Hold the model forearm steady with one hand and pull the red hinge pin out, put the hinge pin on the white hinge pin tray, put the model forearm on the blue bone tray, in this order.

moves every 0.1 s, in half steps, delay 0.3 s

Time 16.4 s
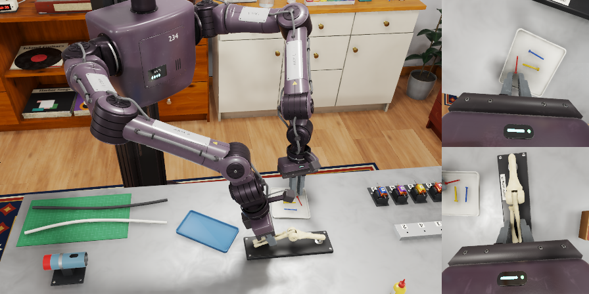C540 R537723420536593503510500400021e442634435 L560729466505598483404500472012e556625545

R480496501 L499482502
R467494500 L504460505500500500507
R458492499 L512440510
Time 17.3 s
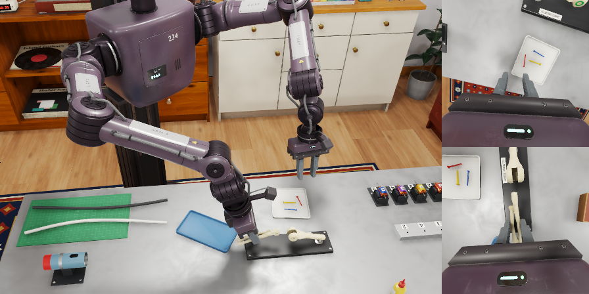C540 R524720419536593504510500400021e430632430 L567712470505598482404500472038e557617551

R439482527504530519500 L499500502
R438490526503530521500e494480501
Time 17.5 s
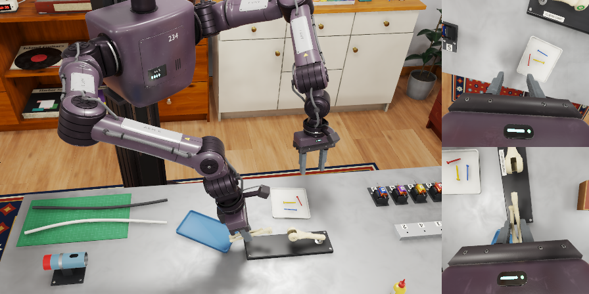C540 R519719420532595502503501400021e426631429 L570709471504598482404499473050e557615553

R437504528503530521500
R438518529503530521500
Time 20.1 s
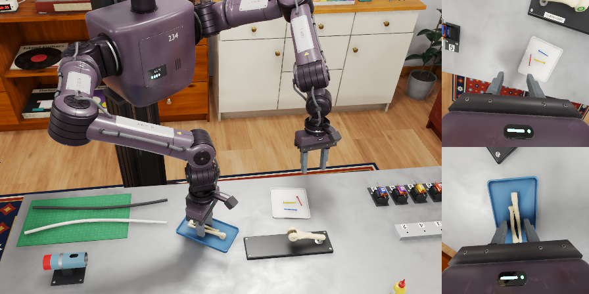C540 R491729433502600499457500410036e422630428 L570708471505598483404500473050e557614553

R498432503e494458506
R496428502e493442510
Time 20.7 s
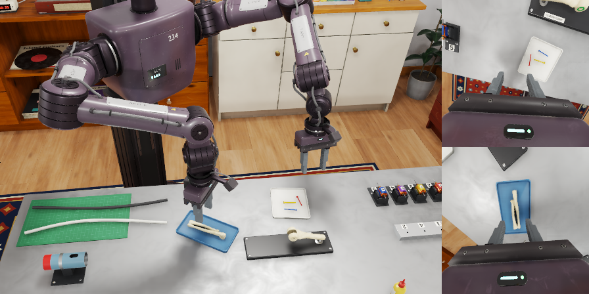C540 R491711433503600499457500410051e419620429 L570708471505598483404500473050e557614553

hold
R499500502
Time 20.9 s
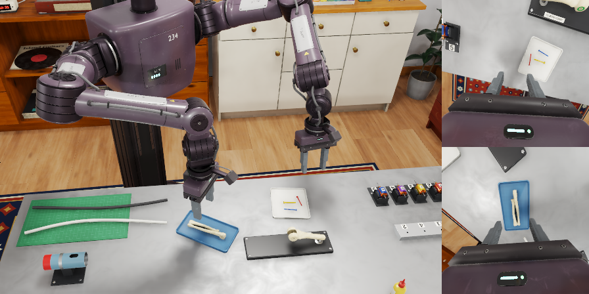C540 R491707433503600499457500410060e418617430 L570708471505598483404500473050e557614553

hold
hold
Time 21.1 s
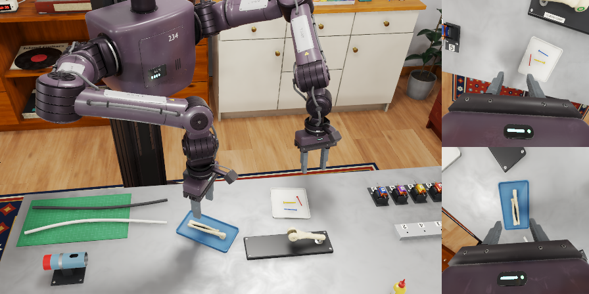C540 R491707433502600499457500410060e418617430 L570708471505598483404500473050e557614553

hold
R500502500
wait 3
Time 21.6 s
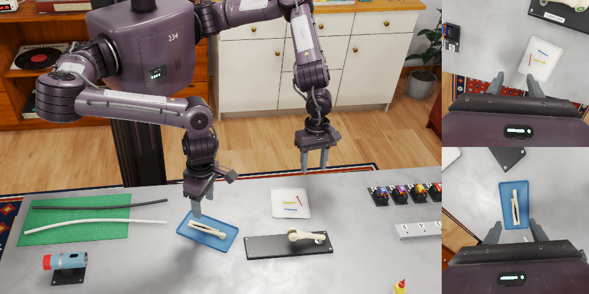C540 R491707433502600499457500410060e418617430 L570708471505598483404500473050e557614554

hold
hold
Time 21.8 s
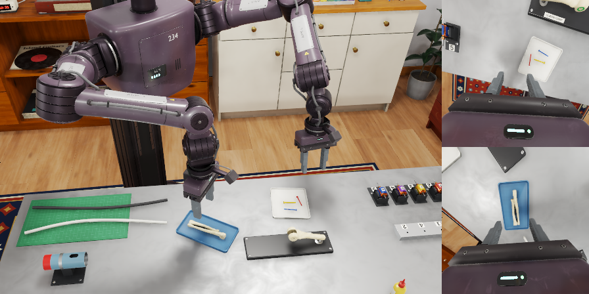C540 R491707433502600499457500410060e418617430 L570708471505598483404500473050e557614554

hold
hold
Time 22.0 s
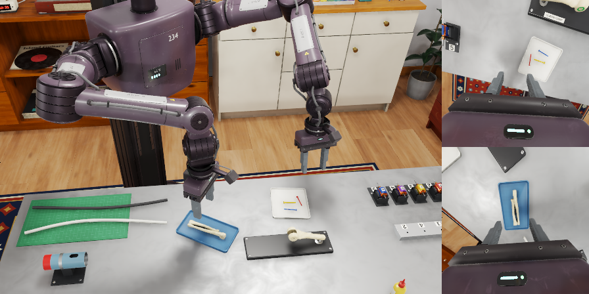C540 R491707433502600499457500410060e418617430 L570708471505598483404500473050e557614554

hold
hold
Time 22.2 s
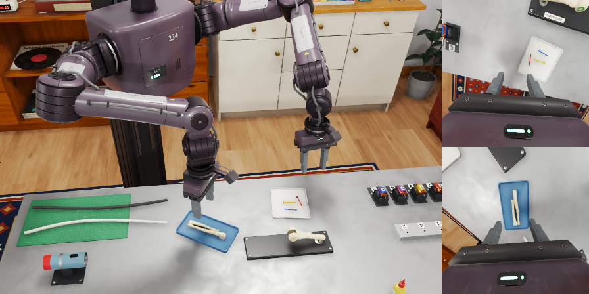C540 R491707433502600499457500410060e418617430 L570708471505598483404500473050e557614554

hold
hold
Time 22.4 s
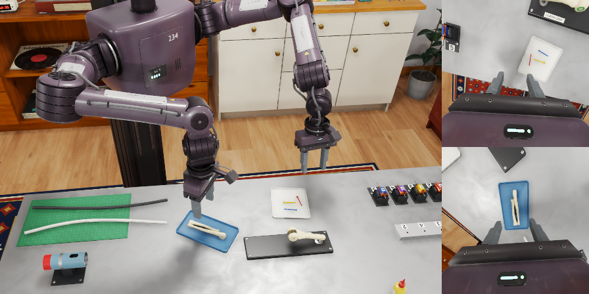C540 R491707433502600499457500410060e418617430 L570708471505598483404500473050e557614554

done
